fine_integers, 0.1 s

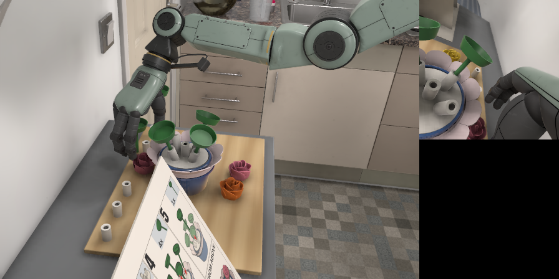R 753 116 88, 0 0 -100, 26 97 0, 76, tips 20 8 149, 31 103 150, 8 104 150, -13 48 79. Camera 359 838 603, 27 -81 -52, -94 -34 5
75320,11569,8804,4093,31125,10,7628,1959,823,14874,3055,10349,15010,794,10374,15012,-1342,4833,7931

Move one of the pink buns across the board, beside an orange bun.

75340,11645,6862,4092,31136,6,6700,1959,1269,14874,3055,10001,15010,794,9927,15012,-1344,4892,7904
